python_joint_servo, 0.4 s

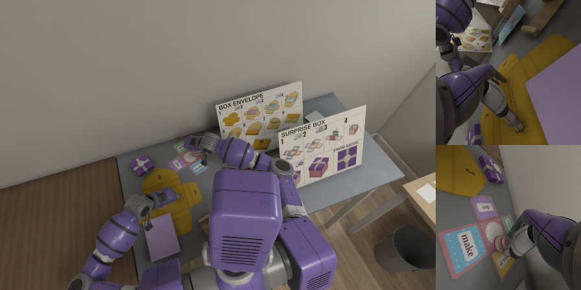R joints 98 23 -70 77 49 -59 -1, 671 -43 32, 26 -22 -94, 66 75 0, 12, tips 15 29 124, 15 66 125, 7 45 63, -10 43 56. L joints 65 56 -43 121 68 -60 -36, 475 143 12, 34 6 -94, -19 98 0, 73, tips 16 13 123, 16 -105 124, 7 -44 75, -10 -41 66. Torso joints 387. Base. Camera -8 86 1080, 53 -19 -83, -33 -94 0
right.servo_j([1.718, 0.396, -1.225, 1.340, 0.855, -1.027, -0.018])
right.gripper.move(0.012)
right.move_thumb(0.015, 0.029, 0.124)
right.move_index(0.015, 0.066, 0.125)
right.move_middle(0.007, 0.045, 0.063)
right.move_ring(-0.010, 0.043, 0.056)
left.servo_j([1.127, 0.971, -0.753, 2.112, 1.185, -1.049, -0.631])
left.gripper.move(0.073)
left.move_thumb(0.016, 0.013, 0.123)
left.move_index(0.016, -0.105, 0.124)
left.move_middle(0.007, -0.044, 0.075)
left.move_ring(-0.010, -0.041, 0.066)
torso.move(0.387)
base.move(0.000, 0.000, 0.000)

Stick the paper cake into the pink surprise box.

right.servo_j([1.718, 0.394, -1.226, 1.333, 0.857, -1.024, -0.023])
right.gripper.move(0.000)
right.move_thumb(0.016, 0.042, 0.120)
right.move_index(0.017, 0.053, 0.121)
left.servo_j([1.091, 0.994, -0.741, 2.156, 1.109, -1.043, -0.513])
left.gripper.move(0.071)
left.move_thumb(0.018, 0.012, 0.122)
left.move_index(0.016, -0.104, 0.125)
left.move_middle(0.006, -0.044, 0.075)
left.move_ring(-0.010, -0.041, 0.067)
